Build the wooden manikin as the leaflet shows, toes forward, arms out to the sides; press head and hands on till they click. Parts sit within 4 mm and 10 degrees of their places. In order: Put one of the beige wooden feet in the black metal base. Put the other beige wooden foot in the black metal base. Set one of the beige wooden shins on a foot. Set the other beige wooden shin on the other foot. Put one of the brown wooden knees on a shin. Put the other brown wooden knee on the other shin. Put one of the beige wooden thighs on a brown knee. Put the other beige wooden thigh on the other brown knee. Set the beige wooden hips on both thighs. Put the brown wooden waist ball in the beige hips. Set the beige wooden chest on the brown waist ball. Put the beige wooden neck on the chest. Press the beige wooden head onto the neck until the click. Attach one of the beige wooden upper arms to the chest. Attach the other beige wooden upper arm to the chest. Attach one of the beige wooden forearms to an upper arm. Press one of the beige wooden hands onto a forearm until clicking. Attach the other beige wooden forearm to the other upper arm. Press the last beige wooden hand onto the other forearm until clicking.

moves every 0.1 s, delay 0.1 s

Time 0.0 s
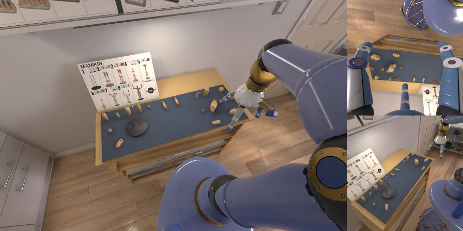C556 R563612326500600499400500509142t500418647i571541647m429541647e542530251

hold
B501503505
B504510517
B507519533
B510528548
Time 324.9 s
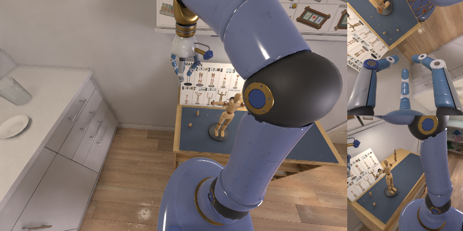C556 R506586356501600500405501469033t500475646i522512646m479512647e535533281

R471498506500501500500
R476505508
R484513510500502501500
R498524512500503501500
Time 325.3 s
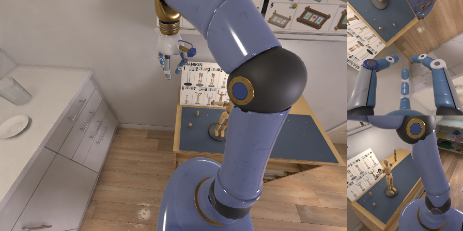C556 R496588360501600500404501471034t500475646i522512646m479512647e532536288

R511533513500504500500
R523542515500504500500
R530547516501505500500
R533549516501505500500
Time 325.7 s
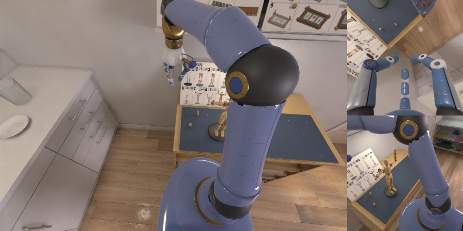C556 R504606366501600499403501477034t500475646i522512646m479512647e534537291

R533549516500505500500
R533549517500505500500
R533549517501505500500
R533549516501504500500
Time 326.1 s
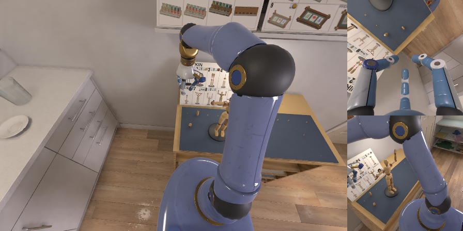C556 R518627373501600499401500484034t500475646i522512646m479512647e537540298

R533549516501505500500
R533549516501505500500
R531549516501504500500
R528549514501504500500
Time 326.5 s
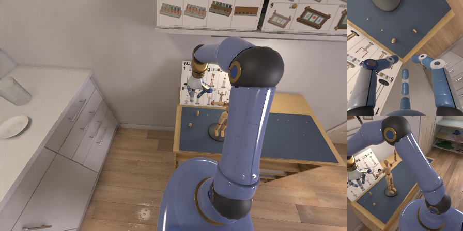C556 R532648379500600499400500491034t500475646i522512646m479512647e542548309

R524548512501504500500
R518543509501503500500
R514537507501502499500
R509530505
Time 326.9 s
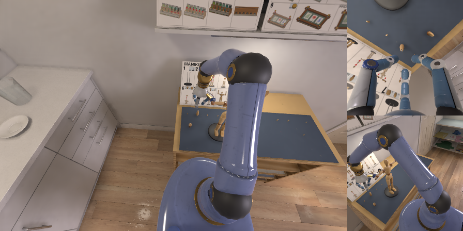C556 R540667383500600499400500495034t500475646i522512646m479512647e545557318

R504523503
R501515501
R500509500
hold
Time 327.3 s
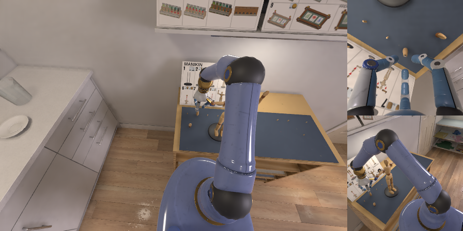C556 R541675384501600499400501495034t500475646i522512646m479512647e546560322

hold
hold
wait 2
R500502499
R500504499
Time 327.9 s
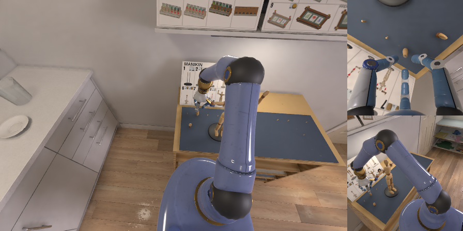C556 R541675384501600499400501495034t500475646i522512646m479512647e546560322

R500510499
R500516499
R501523500
R501527500
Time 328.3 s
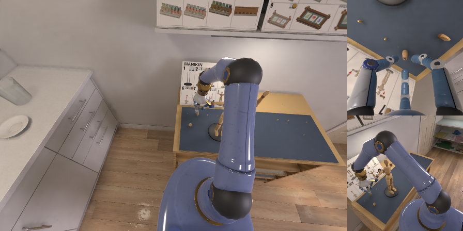C556 R541682384501600499400501495034t500475646i522512646m479512647e546564324

R500524500
R500518499
R500511499
R500506500
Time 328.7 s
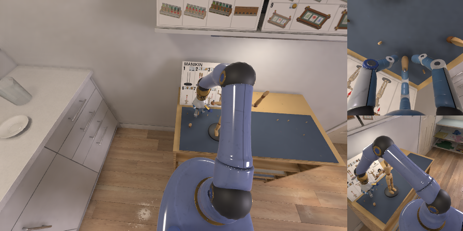C556 R542690383501600499400501495034t500475646i522512646m479512647e546569328

hold
R500500500
hold
hold
Rt500502500i498499500m502499500
